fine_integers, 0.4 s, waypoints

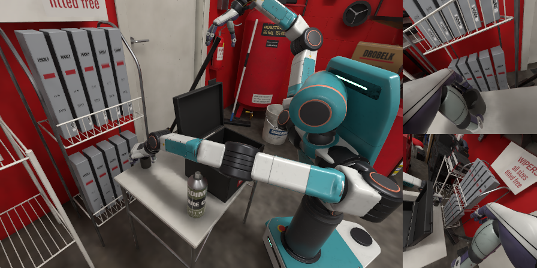R 425 -458 1102, 0 0 -100, 100 0 0, 93, tips 15 -10 122, 21 103 119, 4 105 123, -13 105 119, -28 101 98. L 776 -236 640, -3 -27 -96, -94 34 -7, 59, tips 15 -9 122, 21 -81 123, 4 -85 123, -12 -87 120, -28 -88 104. Camera 631 474 1237, -13 -83 -55, -99 12 5
42519,-45760,110209,-22232,-22195,-8,9310,1482,-973,12204,2128,10338,11906,393,10507,12291,-1256,10536,11947,-2838,10149,9843,77561,-23584,64040,16774,-24164,3102,5928,1516,-875,12211,2115,-8088,12305,417,-8518,12297,-1236,-8739,11959,-2829,-8848,10423

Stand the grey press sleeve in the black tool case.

42590,-45726,110185,-22217,-22196,25,9310,1481,-970,12204,2128,10337,11907,393,10506,12291,-1256,10535,11947,-2838,10148,9843,77648,-23519,63714,16872,-24056,3050,4707,1516,-1326,12213,2113,-7332,12309,419,-7708,12299,-1234,-7985,11959,-2734,-8674,10504
